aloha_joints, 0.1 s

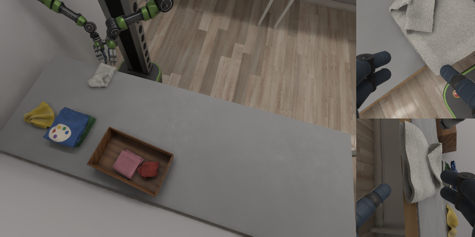R joints -92 -38 93 -45 -38 96, 238 -46 797, 81 53 -26, 30 0 95, 59, tips 0 -39 145, 12 38 147, -12 38 147. L joints -51 -37 120 12 -58 81, 271 64 864, 63 0 -77, -56 -69 -46, 60, tips 0 39 146, 12 -38 147, -12 -38 146. Torso joints 727. Base. Camera 894 734 1835, -33 -9 -94, -28 96 1
[-0.884, -0.647, 2.098, 0.216, -1.015, 1.413, 0.47, 0.000, 0.039, 0.146, 0.012, -0.038, 0.147, -0.012, -0.038, 0.146, -1.602, -0.661, 1.616, -0.786, -0.668, 1.678, 0.47, 0.000, -0.039, 0.145, 0.012, 0.038, 0.147, -0.012, 0.038, 0.147, 0.727, 0.000, 0.000, 0.000]

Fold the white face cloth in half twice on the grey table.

[-0.977, -0.695, 2.087, 0.122, -0.931, 1.379, 0.47, 0.000, 0.040, 0.146, 0.012, -0.038, 0.147, -0.012, -0.038, 0.146, -1.602, -0.661, 1.616, -0.785, -0.667, 1.677, 0.48, 0.000, -0.039, 0.145, 0.012, 0.038, 0.147, -0.012, 0.038, 0.147, 0.727, 0.000, 0.000, 0.000]
